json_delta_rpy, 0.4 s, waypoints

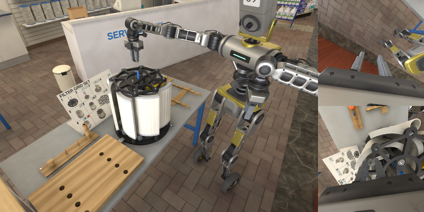R 483 -460 392, 0 0 -100, -35 93 0, 23. L 337 242 392, 0 0 -100, -77 -64 0, 39. Base. Camera 945 510 887, -42 -65 -63, -83 55 0

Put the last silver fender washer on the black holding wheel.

{"right": {"position": {"x": 96.6, "y": 110.4, "z": -0.4}, "rotation": {"roll": -0.1, "pitch": -0.3, "yaw": -0.5}, "grip": 0.00}, "left": {"position": {"x": 0.3, "y": 0.2, "z": 0.0}}, "base": {"forward": 0.0, "left": 0.1, "turn_left": 0.0}}
